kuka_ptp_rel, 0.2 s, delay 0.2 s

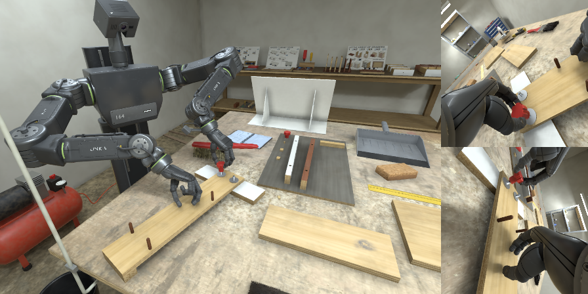R joints 75 31 -84 92 53 -49 -4, 614 -43 44, 42 -18 -89, 42 91 1, 27, tips 12 19 104, 19 58 105, 6 60 105, -8 34 56, -18 33 50. L joints 111 31 -123 108 63 -70 106, 549 136 77, -1 0 -100, -93 -37 1, 23, tips 13 -21 104, 20 -56 106, 5 -56 105, -9 -36 47, -18 -36 43. Torso joints 600. Base. Camera 1089 -268 476, -72 53 -45, 61 79 -3

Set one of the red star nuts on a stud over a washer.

R: PTP_REL {A1 0.01, A2 -0.03, A3 0.00, A4 -0.06, A5 0.05, A6 0.01, A7 -0.05}
R: GRIP(30.1)
R: SET_index({index_x 1.6, index_y 2.1, index_z 1.0})
L: PTP_REL {A1 -0.08, A2 0.05, A3 0.00, A4 -0.08, A5 -0.05, A6 0.06, A7 -0.08}
L: GRIP(8.0)
